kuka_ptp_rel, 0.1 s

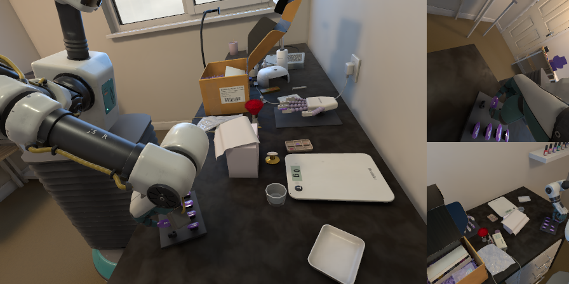R joints -21 124 83 -49 94 -19, 390 -433 795, 2 24 -97, -99 -13 -5, 16, tips 15 26 125, 15 69 125, 7 44 65, -10 42 59, -22 41 53. Torso joints 137. Base. Camera 584 -742 1195, -13 83 -55, 99 5 -16

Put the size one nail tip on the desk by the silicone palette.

PTP_REL {A1 -0.49, A2 2.59, A3 1.99, A4 -2.68, A5 -1.99, A6 2.89}
GRIP(1.0)
